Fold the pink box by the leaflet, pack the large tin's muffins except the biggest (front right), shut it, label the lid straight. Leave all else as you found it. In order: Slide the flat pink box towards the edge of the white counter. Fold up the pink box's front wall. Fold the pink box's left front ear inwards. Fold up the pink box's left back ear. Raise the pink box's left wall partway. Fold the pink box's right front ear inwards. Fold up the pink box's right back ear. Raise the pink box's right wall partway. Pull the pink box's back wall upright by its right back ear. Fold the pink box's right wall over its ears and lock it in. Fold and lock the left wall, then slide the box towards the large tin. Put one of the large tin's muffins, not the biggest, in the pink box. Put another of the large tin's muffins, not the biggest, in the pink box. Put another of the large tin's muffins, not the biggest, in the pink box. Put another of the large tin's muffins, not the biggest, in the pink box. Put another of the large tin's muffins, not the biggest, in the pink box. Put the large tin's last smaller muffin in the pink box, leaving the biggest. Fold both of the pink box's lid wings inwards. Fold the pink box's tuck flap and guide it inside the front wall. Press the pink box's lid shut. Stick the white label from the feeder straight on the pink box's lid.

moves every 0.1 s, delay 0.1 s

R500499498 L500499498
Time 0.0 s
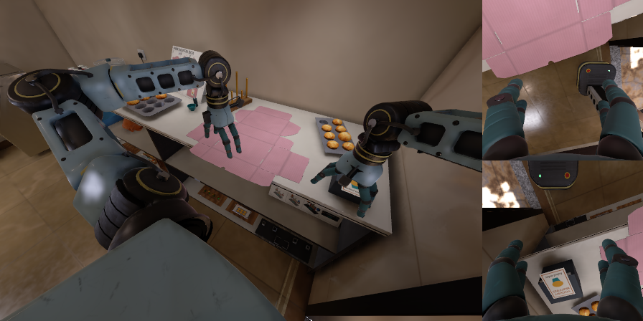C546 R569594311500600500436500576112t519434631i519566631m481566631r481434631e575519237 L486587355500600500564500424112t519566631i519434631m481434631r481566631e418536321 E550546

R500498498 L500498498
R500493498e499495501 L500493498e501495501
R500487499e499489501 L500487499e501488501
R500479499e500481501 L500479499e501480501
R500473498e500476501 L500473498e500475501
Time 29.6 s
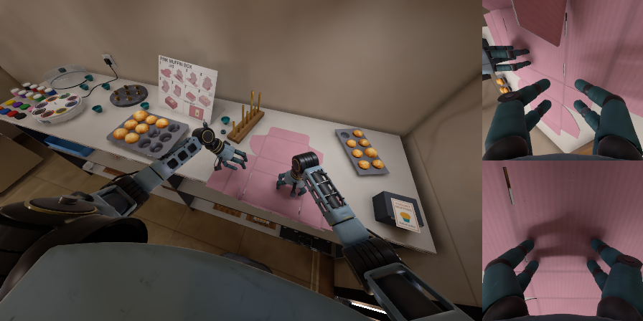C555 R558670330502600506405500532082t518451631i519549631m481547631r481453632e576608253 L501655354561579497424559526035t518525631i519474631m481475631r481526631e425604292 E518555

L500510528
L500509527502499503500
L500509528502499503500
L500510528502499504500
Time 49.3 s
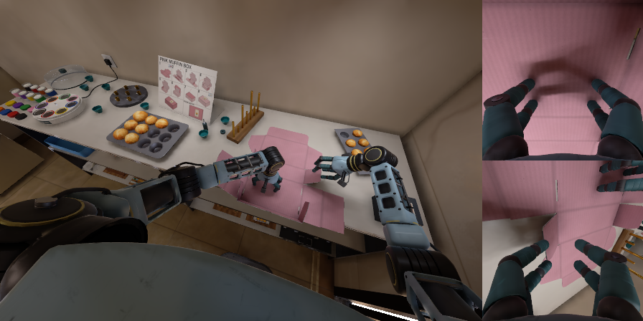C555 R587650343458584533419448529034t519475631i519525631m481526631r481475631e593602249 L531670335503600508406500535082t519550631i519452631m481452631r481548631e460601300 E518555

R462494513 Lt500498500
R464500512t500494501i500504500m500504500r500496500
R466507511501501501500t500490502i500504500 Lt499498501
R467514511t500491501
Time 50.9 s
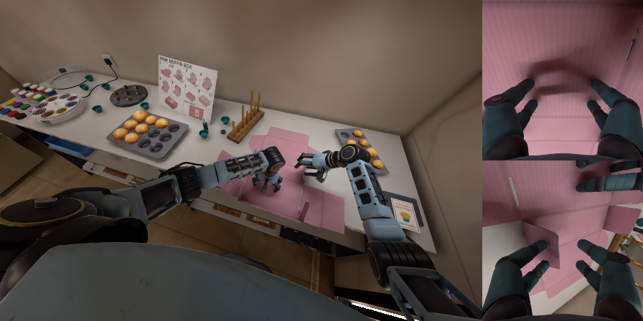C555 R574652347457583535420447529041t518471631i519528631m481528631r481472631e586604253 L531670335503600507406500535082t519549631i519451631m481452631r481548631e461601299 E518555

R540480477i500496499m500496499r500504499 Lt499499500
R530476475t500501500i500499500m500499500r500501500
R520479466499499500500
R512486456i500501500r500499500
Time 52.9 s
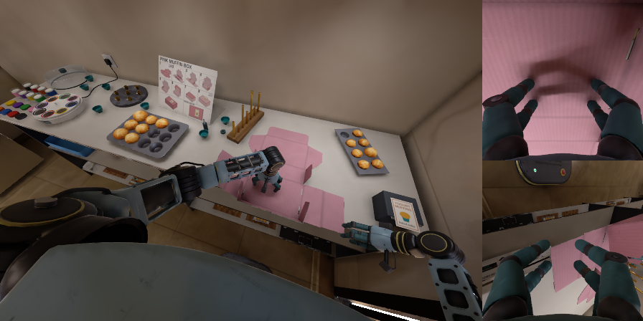C555 R603663279455584531421446529035t519474631i519526631m481525631r481475631e597603194 L531670335503600507406500535082t519549631i519451631m481452631r481548631e461601300 E518555

hold
R499500500
R498508500
R498521500
R492529502 Li500501501
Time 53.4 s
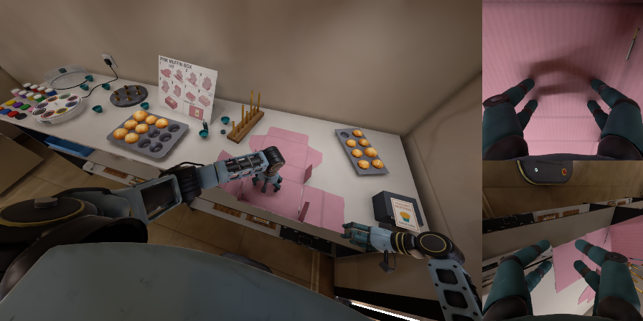C555 R604665279455584531420447529035t519474631i519526631m481525631r481475631e597603194 L531670335503600508406500535082t519549631i519451631m481452631r481548631e461601300 E518555

R483528506
R472519510
R463509513
R462493513500500499500
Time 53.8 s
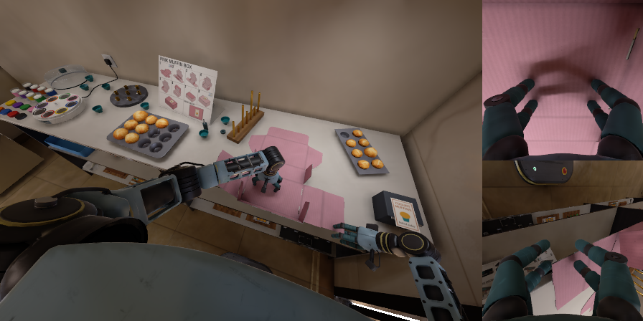C555 R598673281455584531421447529035t519474631i519526631m481525631r481475631e594606196 L531670335503600507406500535082t519549631i519451631m481452631r481548631e461601300 E518555

R468475511499500498500
R475460509499500497500e499498495 Lt500497501
R478450508499500497500
R476448509499500496500
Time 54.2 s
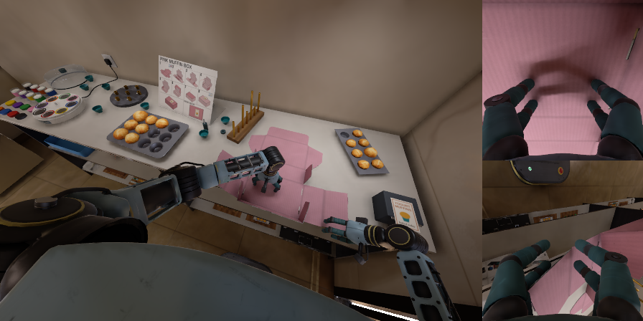C555 R588665285458585530419449530035t519474631i519526631m481525631r481473631e592607195 L531670335503600507406500535082t519549631i519451631m481452631r481548631e461601300 E518555

R471449510498500495500r500502500
R464453512498499494500
R458460515497499494500
R454468517497500494500e497511527
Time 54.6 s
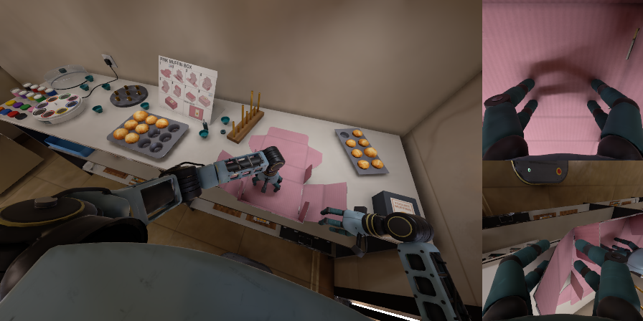C555 R579649288463588529416455531035t519474631i519526631m481525631r481473631e594606196 L531670335503600507406500535082t519549631i519451631m481452631r481548631e461601300 E518555

R452476517498500494500r500503500e492514532 Lt500496500
R453483517498500494500e489514533
R454489517498500494500e487513534
R474494509499500497500
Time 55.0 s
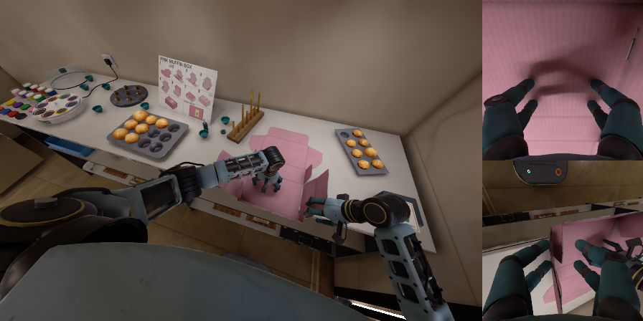C555 R564642294470592526413463532035t519474631i519526631m481525631r481475631e593610205 L531670335503600507406500535082t519548631i519451631m481452631r481548631e461601300 E518555

R508499497501500501500 Li500501500
R538508485502499506500r500501499
R554519479503499509500e512484460 Li500502500
R559521478503500509500e509484462 Lt500498501
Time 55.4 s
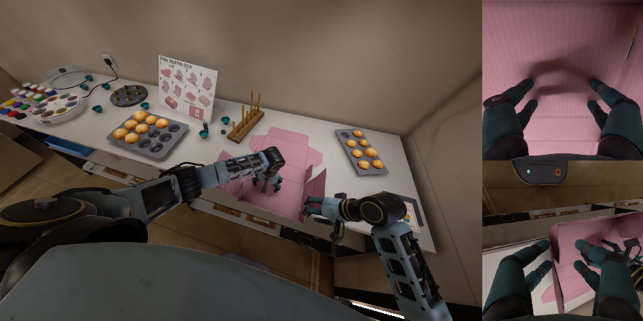C555 R569643292467591526414460531035t519474631i519526631m481525631r481476631e594609203 L531670335503600507406500535082t519548631i519450631m481452631r481548631e461601300 E518555

R560515478503500507500r500499500e509485469
R559501479e512484477 Li500502501
R556488482
R546475494501501499500
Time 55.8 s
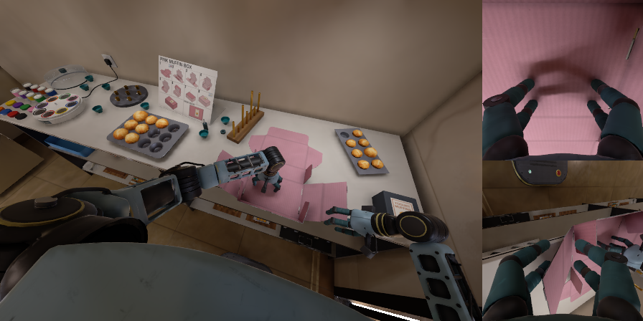C555 R586646286461587529417453530035t519474631i519526631m481525631r481475631e596605196 L531670335503600508406500535082t519549631i519451631m481452631r481548631e461601300 E518555

R530465514501501498500
R515458532501501497500
R506454544501501496500
R501460540
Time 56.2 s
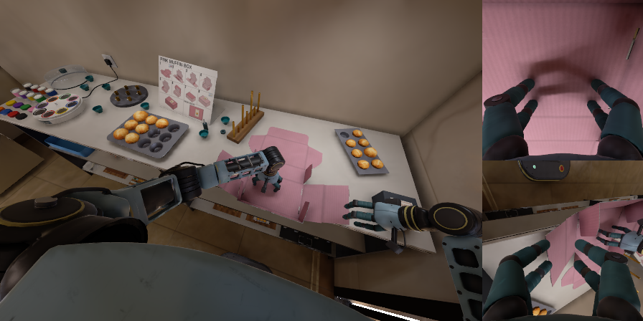C555 R596633293464588530416455531035t519474631i519526631m481525631r481475631e604601203 L531670335503600508406500535082t519549631i519451631m481452631r481548631e461601300 E518555

R499474526501501498500
hold
hold
Lt499496500
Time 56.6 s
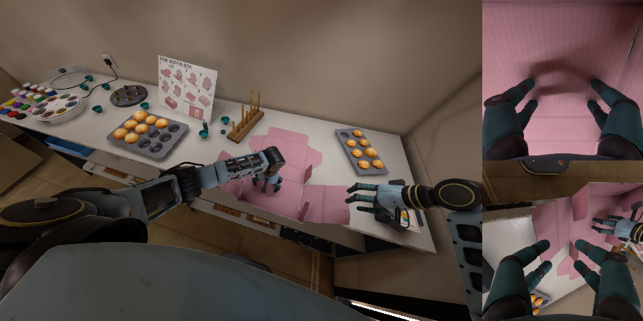C555 R596627299465589531416456531035t519474631i519526631m481525631r481475631e607600209 L531670335503600507406500535082t519549631i519451631m481452631r481548631e461601300 E518555

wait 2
Li500502500
hold
Lt500497501
R499500500
hold
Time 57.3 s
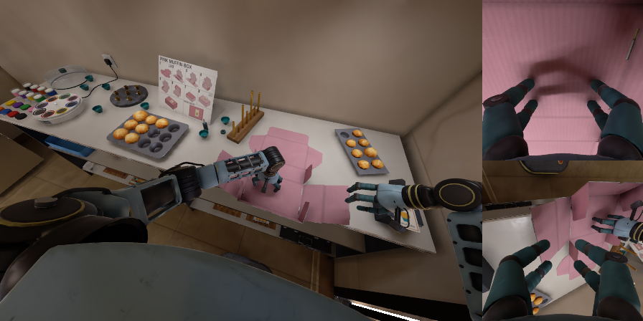C555 R596627299465588531416456531035t519474631i519526631m481525631r481475631e607600209 L531670335503600507406500535081t518548631i519451631m481452631r481548631e461601300 E518555

R499500500
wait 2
R493503522498500494500t500497500i500503500m500503500r500496500 Li500502501
R486507543497500488500e499503548
R481509561496501484500i500503500m500503500e494504567 Lt501497501
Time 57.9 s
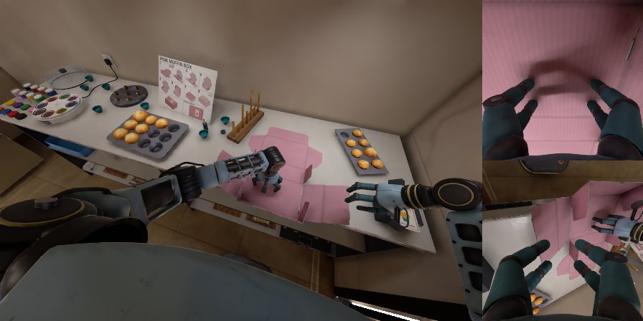C555 R596627301466589531415457531036t519474631i519526631m481526631r481475631e607600211 L531670335502600508406500535081t518549631i519451631m481452631r481548631e461601300 E518555

R479510567496501482500
R479511568496501482500
R480513568497500483500 Lt500497500
R483517567497500484500
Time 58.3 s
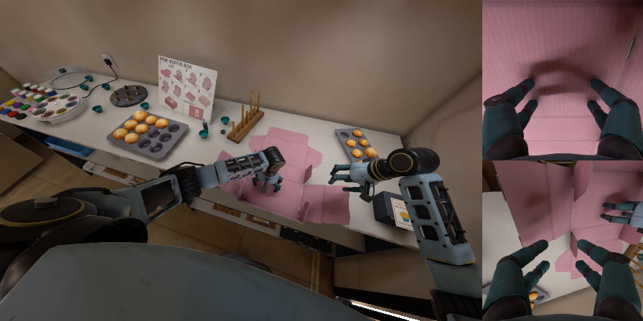C555 R590631320483595526409474534041t519471631i519529631m481528631r481471631e604601233 L531670335502600508406500535081t519548632i519451631m481452631r481548631e461601300 E518555

R486522566497500485500
R489526565497500486500
R491529561497500488500
R493532546498500491500
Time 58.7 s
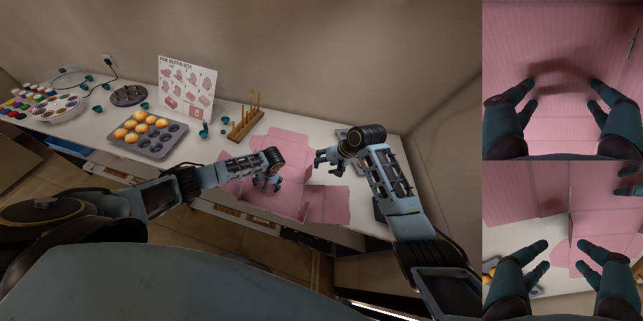C555 R586640345500598520406493534041t519471631i519529631m481529631r481471631e592594260 L531670335503600507406500535081t519548631i519451631m481452631r481548631e461601299 E518555

R495535529500500493500
R498538514
R499538505501500498500
R500528501
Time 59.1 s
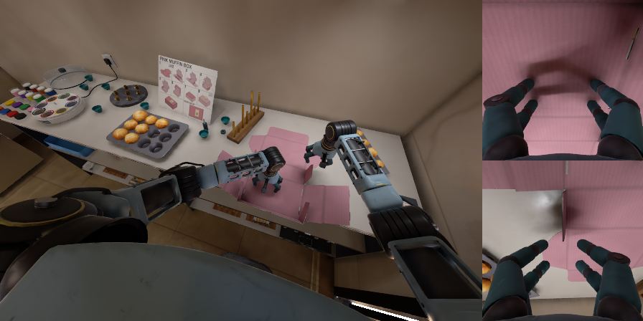C555 R585651354507598519406500535041t519471631i519529631m481529631r481471631e584591268 L531670335503600507406500535081t519548631i519451631m481452631r481548631e461601299 E518555

R499516500
Lt500498501
hold
hold
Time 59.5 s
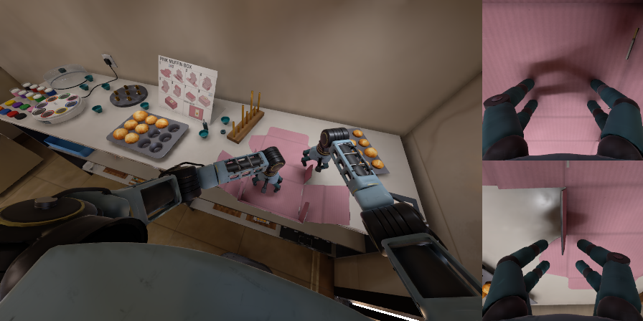C555 R585656355507598519406500535041t519471631i519529631m481529631r481471631e582591268 L531670335503600507406500535081t519548631i519451631m481452631r481548631e461601299 E518555

Lt500498500
hold
Rt500505500i500495500m500495500r500504500
hold
Rt500505500i500495500m500495500r500504500
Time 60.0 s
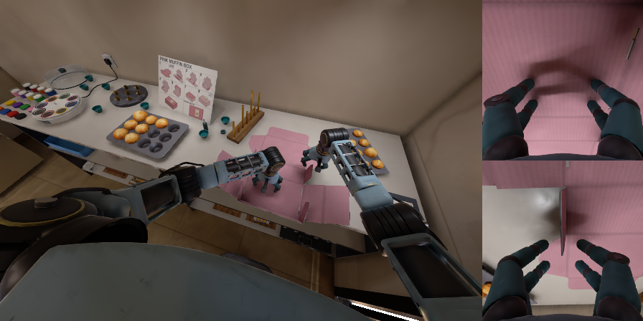C555 R585657355507598520406500535037t519474631i519527631m481527631r481473631e582591268 L531670335503600507406500535081t519548631i519451631m481452631r481548631e461601299 E518555

Rt500505500i500495500m500495500r500504500
Rt500505500i500495500m500495500r500504500
Rt500505500i500495500m500495500r500504500 Li500503500
Rt500505500i500495500m500495500r500504500
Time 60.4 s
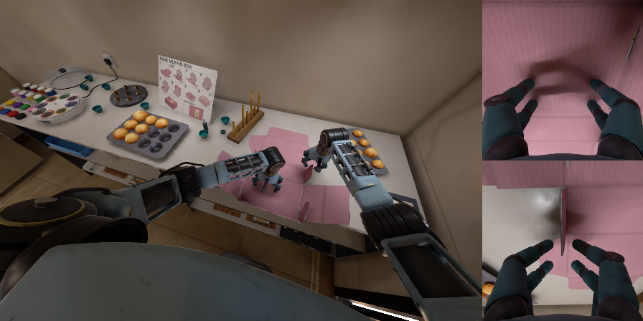C555 R585657355507598520406500535025t519480631i519521631m481521631r481477631e582591268 L531670335503600507406500535081t519548631i519451631m481452631r481548631e461601299 E518555

Rt500505500i500495500m500495500r500504500
Rt500505500i500495500m500495500r500504500 Lt500498501
Rt500505500i500495500m500495500r500504500
Rt500505500i500495500m500495500r500504500
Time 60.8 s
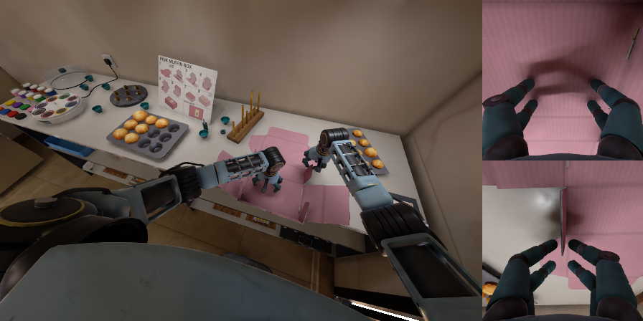C555 R585657355507598520406500535013t519486631i519515631m481515631r481482631e582591268 L531670335503600508406500535081t519549631i519451631m481452631r481548631e461601299 E518555

Rt500505500i500495500m500495500r500504500
Rt500505500i500495500m500495500r500499500
Rt500505500i500495500m500495500 Li500502501
Rt500505500i500495500m500495500
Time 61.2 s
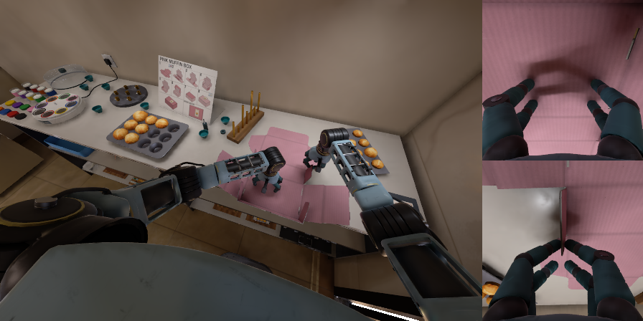C555 R585657355507598520406500535001t519493631i519509631m481509631r481484631e582591268 L531670335502600508406500535081t519549631i519451631m481452631r481548631e461601299 E518555

Rt500501500i500499500m500495500
Rt500505497i500491496m500493496r500509497
Rt500511493i500482490m500486491r500518493
R499499498t500515491i500476486m500481487r500523489
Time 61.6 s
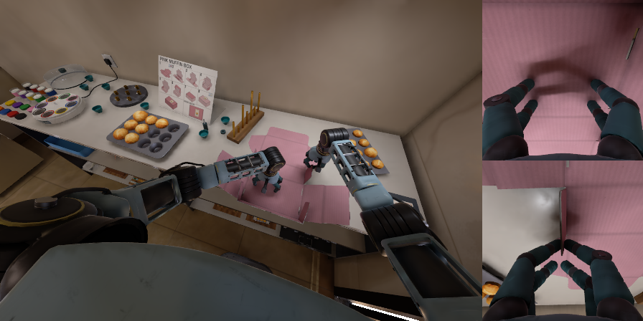C555 R585657355507598520406500535000t519494631i519508631m481503629r481487630e582591268 L531670335503600508406500535081t519549631i519451631m481452631r481548631e461601299 E518555

R497494495502500499500m500484490r500518491 Lt500499500
R494489489503500498500t500514493
R491484481506500498500
R489481472507500497500
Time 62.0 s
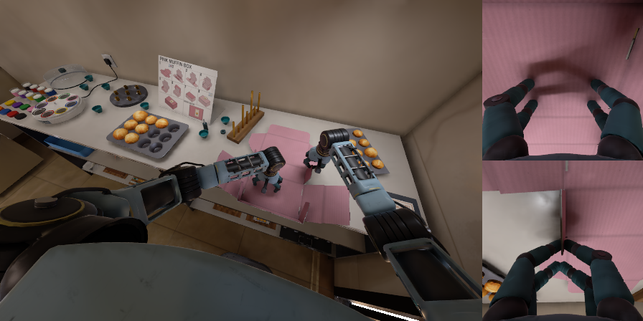C555 R584655353508597522406500535000t519495630i519507630m481501628r481490628e584593266 L531670335503600507406500535081t519549631i519451631m481452631r481548631e461601299 E518555

R486482466508500497500
R484485462508500497500
R482489461509500497500
R480495461509499497500
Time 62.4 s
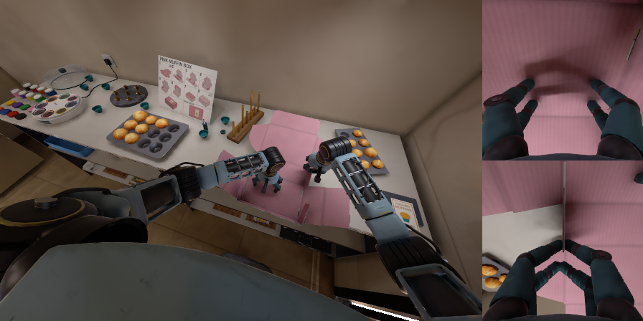C555 R580649343512594531406500535000t518495630i519507630m481501628r481490628e590601253 L531670334503600507406500535081t519548631i519451631m481452631r481548631e461601299 E518555

R478502462508499497500
R477508463508500497500
R478513468507500498500 Li500503501
R480516474507500498500
